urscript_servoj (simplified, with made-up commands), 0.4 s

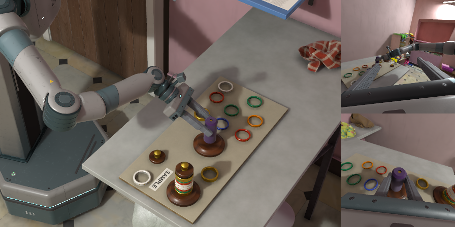R joints 76 44 -93 102 -161 65 86, 801 -268 104, 83 -10 -55, -12 -99 0, 42. L joints 68 75 -76 127 -14 26 -68, 498 147 318, 21 -98 -7, -92 -22 32, 128. Torso joints 685. Camera 988 -1554 1510, -17 67 -72, 97 26 1
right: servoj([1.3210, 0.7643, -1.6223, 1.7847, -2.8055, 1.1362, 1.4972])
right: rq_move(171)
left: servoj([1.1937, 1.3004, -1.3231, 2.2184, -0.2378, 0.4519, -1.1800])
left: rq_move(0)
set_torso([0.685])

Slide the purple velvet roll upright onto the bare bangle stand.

right: servoj([1.3118, 0.7576, -1.6426, 1.7701, -2.8258, 1.1209, 1.5204])
right: rq_move(104)
left: servoj([1.1929, 1.3003, -1.3230, 2.2182, -0.2375, 0.4519, -1.1812])
